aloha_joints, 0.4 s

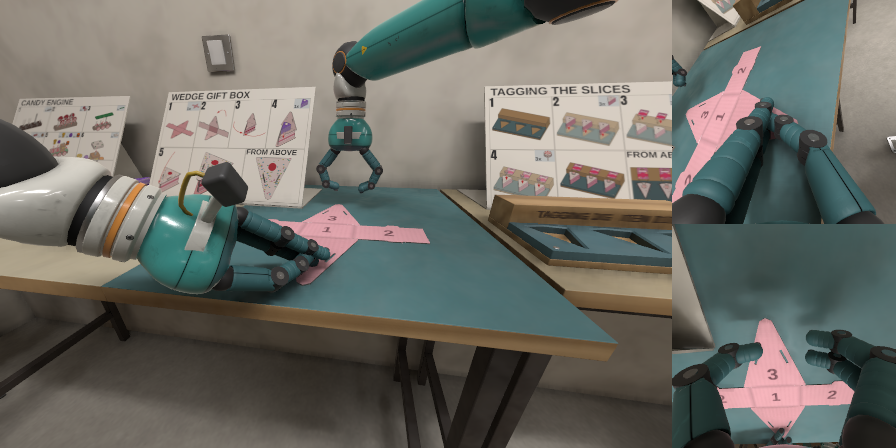R joints 110 37 -85 46 -81 83 -37, 666 -149 40, 1 0 -100, -36 -93 0, 42, tips 0 -30 129, 12 29 131, -12 29 131. L joints 69 59 -66 127 -130 29 -111, 411 -31 14, 23 -82 -53, -86 8 -50, 0, tips 0 -17 141, 12 -20 157, -12 -22 158. Torso joints 411. Base. Head -12 22. Camera 190 -19 158, 91 -19 -37, -21 -98 0
[1.211, 1.033, -1.158, 2.213, -2.267, 0.502, -1.932, 0.00, 0.000, -0.017, 0.141, 0.012, -0.020, 0.157, -0.012, -0.022, 0.158, 1.923, 0.650, -1.477, 0.802, -1.416, 1.454, -0.649, 0.33, 0.000, -0.030, 0.129, 0.012, 0.029, 0.131, -0.012, 0.029, 0.131, 0.411, 0.000, 0.000, 0.000, -0.209, 0.383]

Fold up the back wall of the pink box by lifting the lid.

[1.202, 0.961, -1.147, 2.204, -2.318, 0.571, -1.890, 0.00, 0.000, -0.035, 0.124, 0.012, -0.015, 0.156, -0.012, -0.008, 0.155, 1.925, 0.650, -1.476, 0.800, -1.416, 1.455, -0.651, 0.34, 0.000, -0.030, 0.129, 0.012, 0.029, 0.131, -0.012, 0.029, 0.131, 0.410, 0.000, 0.000, 0.000, -0.208, 0.382]
